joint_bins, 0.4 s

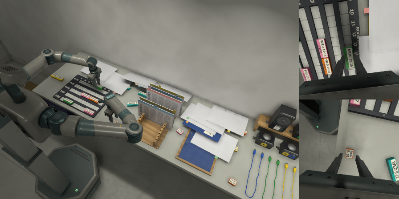R joints 80 70 -91 136 80 -85 -27, 412 -338 62, -1 0 -100, 100 5 -1, 54. L joints 86 13 -93 85 -94 86 -16, 630 -4 69, -1 1 -100, 100 3 -1, 35. Torso joints 655. Base. Camera -234 -987 1387, 56 30 -77, 49 -87 2

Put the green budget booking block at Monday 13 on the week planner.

128 128 128 128 128 128 128 107 125 127 127 126 126 126 127 50 128 128 128 128
